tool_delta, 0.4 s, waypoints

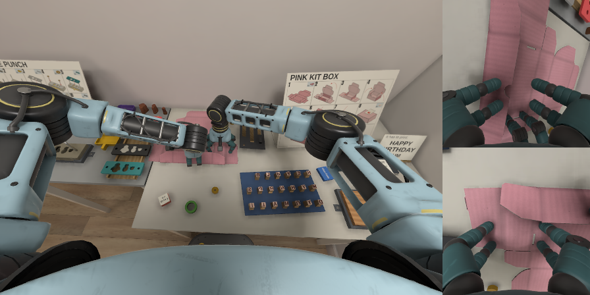R -4 554 374, 0 100 0, -100 0 -1, 69, tips 19 -43 129, 19 43 129, -19 43 129, -19 -43 129. L -122 533 351, -22 88 42, -13 -46 88, 40, tips 19 28 113, 19 -28 113, -19 -27 111, -19 28 113. Base. Head 0 56. Camera 568, 0 83 56, 100 0 0

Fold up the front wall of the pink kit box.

R501500513500500500496t500504500i500499501m500499501r500501500 L525494456501500496501t500501501i500500500m500500500r500500500 B500500500 E500499
